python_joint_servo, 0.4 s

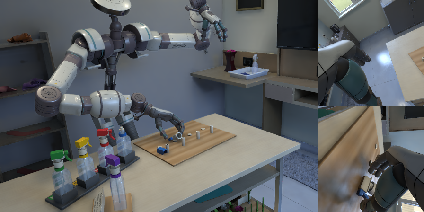R joints 75 54 -91 126 0 -46 10, 620 -92 43, 74 -18 -64, 23 97 0, 74, tips 21 11 153, 33 105 155, 9 105 154. L joints 78 71 -21 128 77 -102 43, 545 365 468, 0 0 -100, -100 0 0, 119, tips 21 14 152, 30 -130 154, 6 -130 154. Torso joints 508. Base. Camera 1637 -1059 656, -72 63 -31, 68 73 -9
right.servo_j([1.308, 0.943, -1.585, 2.201, 0.005, -0.795, 0.169])
right.gripper.move(0.074)
right.move_thumb(0.021, 0.011, 0.153)
right.move_index(0.033, 0.105, 0.155)
right.move_middle(0.009, 0.105, 0.154)
left.servo_j([1.353, 1.232, -0.361, 2.231, 1.341, -1.788, 0.759])
left.gripper.move(0.119)
left.move_thumb(0.021, 0.014, 0.152)
left.move_index(0.030, -0.130, 0.154)
left.move_middle(0.006, -0.130, 0.154)
torso.move(0.508)
base.move(0.000, 0.000, 0.000)

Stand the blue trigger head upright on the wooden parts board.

right.servo_j([1.301, 0.935, -1.581, 2.164, 0.001, -0.764, 0.168])
